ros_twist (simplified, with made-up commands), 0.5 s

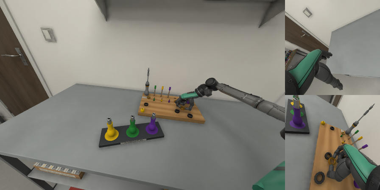R 515 -468 51, -8 11 -99, 78 63 0, 13, tips 17 26 106, 18 66 108, 7 44 69, -10 40 62, -21 39 55. L 506 329 288, 0 0 -100, -100 0 0, 96, tips 15 12 123, 21 -106 124, 4 -106 125, -13 -107 122, -28 -104 102. Base. Head -20 23. Camera 152 -33 438, 80 -32 -51, -35 -94 5

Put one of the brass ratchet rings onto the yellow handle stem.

right_twist: {linear: {x: 0.017, y: 0.219, z: 0.077}, angular: {x: 0.01, y: 0.00, z: 0.02}}
right_gripper: {position: 0.010}
right_thumb: {thumb_x: 0.000, thumb_y: 0.000, thumb_z: 0.000}
right_index: {index_x: -0.001, index_y: 0.001, index_z: 0.002}
right_middle: {middle_x: 0.000, middle_y: 0.000, middle_z: -0.002}
right_ring: {ring_x: 0.000, ring_y: 0.002, ring_z: -0.003}
right_little: {little_x: -0.002, little_y: 0.002, little_z: 0.000}
left_twist: {linear: {x: 0.000, y: 0.000, z: 0.000}, angular: {x: 0.00, y: 0.00, z: 0.00}}
left_gripper: {position: 0.096}
left_thumb: {thumb_x: 0.000, thumb_y: 0.000, thumb_z: 0.000}
left_index: {index_x: 0.000, index_y: 0.000, index_z: 0.000}
left_middle: {middle_x: 0.000, middle_y: 0.000, middle_z: 0.000}
left_ring: {ring_x: 0.000, ring_y: 0.000, ring_z: 0.000}
left_little: {little_x: 0.000, little_y: 0.000, little_z: 0.000}
cmd_vel: {linear: {x: 0.000, y: 0.000}, angular: {z: 0.000}}
head: {pan: 0.00, tilt: 0.00}
